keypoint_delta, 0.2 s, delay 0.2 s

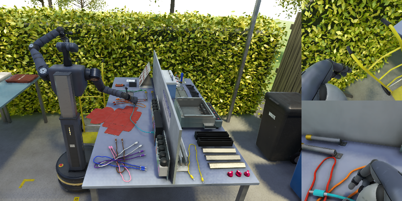R -150 1030 2003, -7 77 63, 99 0 11, 10, tips 15 29 125, 15 65 125, 7 44 74, -10 40 66, -21 39 59. L -903 492 2212, 0 100 0, 6 0 -100, 96, tips 15 12 123, 21 -106 124, 4 -106 125, -13 -107 122, -28 -104 102. Base. Camera 1081, 2 45 89, 100 -4 0

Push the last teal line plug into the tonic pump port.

R495502560481500493470500500t500500500i500500500m500500499r500500500l500501499 L500500500 B500500500
